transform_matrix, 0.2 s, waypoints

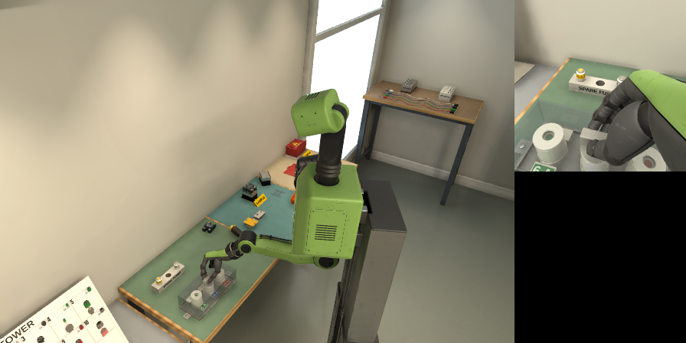R 431 -115 89, 26 41 -87, 86 -50 2, 9, tips 15 33 125, 24 56 125, 7 57 124, -11 43 56. Base. Camera 160 895 1219, 7 -84 -53, -99 -10 2
matrix: 0.433 0.863 0.260 0.431 0.757 -0.505 0.415 -0.115 0.489 0.017 -0.872 0.089; gripper: 0.009; thumb: 0.015 0.033 0.125; index: 0.024 0.056 0.125; middle: 0.007 0.057 0.124; ring: -0.011 0.043 0.056
base: 0.000 0.000 0.000

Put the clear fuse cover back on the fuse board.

matrix: 0.437 0.864 0.251 0.430 0.756 -0.504 0.419 -0.114 0.488 0.007 -0.873 0.091; gripper: 0.000; thumb: 0.016 0.043 0.122; index: 0.023 0.052 0.124; middle: 0.006 0.053 0.122
